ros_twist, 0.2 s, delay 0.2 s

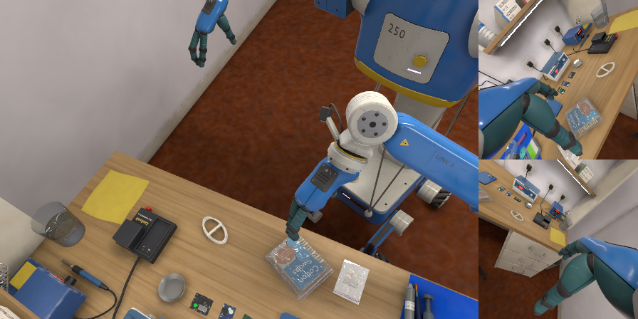R 433 -369 245, 0 0 -100, 100 0 0, 96, tips 15 -12 123, 21 106 124, 4 106 125. L 589 113 183, 0 0 -100, -100 0 0, 96, tips 15 12 123, 21 -106 124, 4 -106 125. Base. Camera 822 293 769, -29 -52 -80, -75 65 -15

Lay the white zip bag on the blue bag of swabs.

right_twist: {linear: {x: 0.000, y: 0.000, z: 0.000}, angular: {x: 0.00, y: 0.00, z: 0.00}}
right_gripper: {position: 0.096}
right_thumb: {thumb_x: 0.000, thumb_y: 0.000, thumb_z: 0.000}
right_index: {index_x: 0.000, index_y: 0.000, index_z: 0.000}
right_middle: {middle_x: 0.000, middle_y: 0.000, middle_z: 0.000}
left_twist: {linear: {x: 0.000, y: 0.000, z: 0.000}, angular: {x: 0.00, y: 0.00, z: 0.00}}
left_gripper: {position: 0.096}
left_thumb: {thumb_x: 0.000, thumb_y: 0.000, thumb_z: 0.000}
left_index: {index_x: 0.000, index_y: 0.000, index_z: 0.000}
left_middle: {middle_x: 0.000, middle_y: 0.000, middle_z: 0.000}
cmd_vel: {linear: {x: 0.134, y: -0.141}, angular: {z: -0.10}}
